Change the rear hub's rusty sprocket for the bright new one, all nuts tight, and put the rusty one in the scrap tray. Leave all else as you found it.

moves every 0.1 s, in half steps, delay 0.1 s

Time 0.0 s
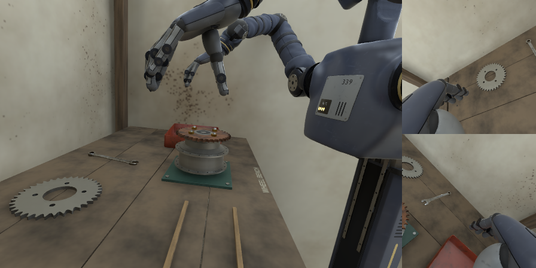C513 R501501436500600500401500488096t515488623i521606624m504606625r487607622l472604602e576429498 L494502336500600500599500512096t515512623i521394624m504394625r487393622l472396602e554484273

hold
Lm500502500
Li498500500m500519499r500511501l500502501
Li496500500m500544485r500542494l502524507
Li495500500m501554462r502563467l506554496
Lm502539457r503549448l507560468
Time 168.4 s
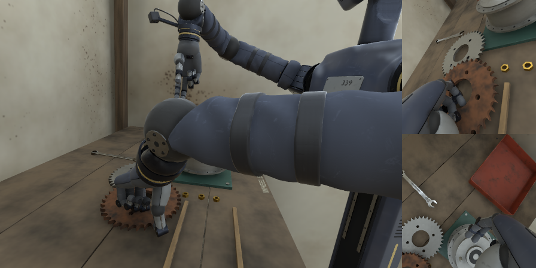C513 R484504393500577436500564577061t515509624i523584625m506585625r490540566l479539559e523462472 L481563329499600500558500418030t516484607i516422607m506456574r490460566l478461559e560502268

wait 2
Li500505501
hold
Li501505500
Lt500497500i500502499
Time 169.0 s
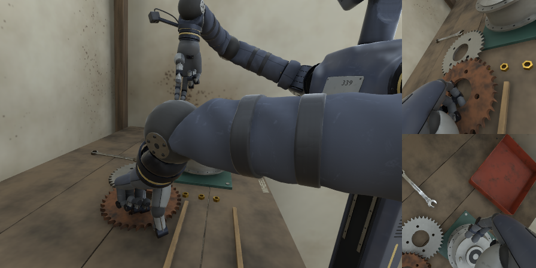C513 R484505393500577436500564577061t515509624i523584625m506585625r490540566l479539559e523462472 L481563329499600500558500418028t516484607i516426608m506456574r490460566l478461559e560502268

Lt500491498i501507497m500500497r500500498l501500498
Lt501486497i502511496r500500497
L502502501500500497500t501486497i502512496m500500497r500500497l501500497
L500498500497500497500m500500497r500500497
L500494497495500496500m500500497r500500497l500500498
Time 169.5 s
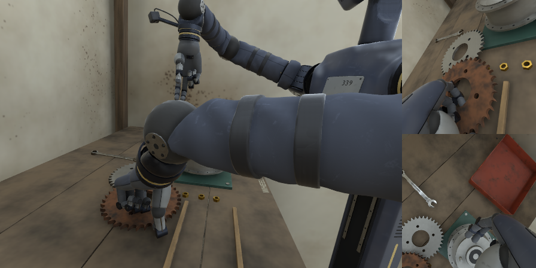C513 R484505393500577436500564577061t515509624i523584625m506585625r490540566l479539559e523462472 L481563329501600498557498418026t516482607i517426607m506456570r490460562l479461556e560502268

L501490493492498494500m500500497r500500497l500500498
L500490484492498494500m500500497r500500497l500499498
L498488475493496496500
L497488469494492498500i502513495m500500497r500499497l500499498
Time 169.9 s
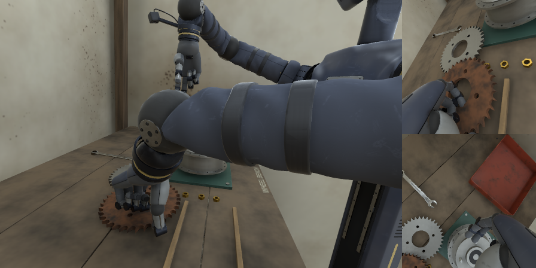C513 R484505393500577436500564577061t515509624i523584625m506585625r490540566l479539559e523462472 L481562326505600493558492419025t516481607i517426608m506456567r490460559l479460554e559500269

L498488467495490496500t502486496i502515495m500500497l500499498e505484494
L503488471495486496500e510482490
L508482478495480496500m500499498r499499499l500499499e512482489
L513480487495476496500
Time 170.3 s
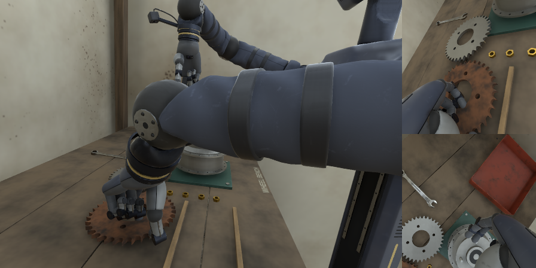C513 R484505393500577436500564577061t515509624i523584625m506585625r490540566l479539559e523462472 L482560319509599490567486427025t516481607i516426609m506456564r490459557l478459552e561497267

L516482493495474496500
L522484495495472496500t501487496r500498499l500500499
L524486496497470495500
L526486500498470496500
